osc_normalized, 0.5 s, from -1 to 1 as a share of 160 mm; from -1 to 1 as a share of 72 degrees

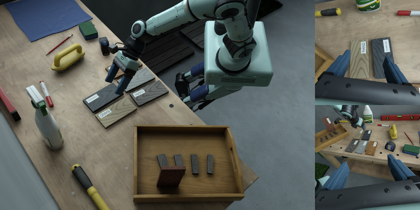R 245 -39 261, 37 80 -48, 91 -41 3, 94. L 401 419 107, 37 53 -76, 56 -78 -27, 80. Camera 253 1070 911, -2 -59 -81, -99 -10 10

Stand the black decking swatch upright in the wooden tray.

[0.000, 0.000, 0.000, 0.000, 0.000, 0.000, -1.00, 0.149, -0.139, -0.279, -0.112, -0.113, 0.121, -0.70]
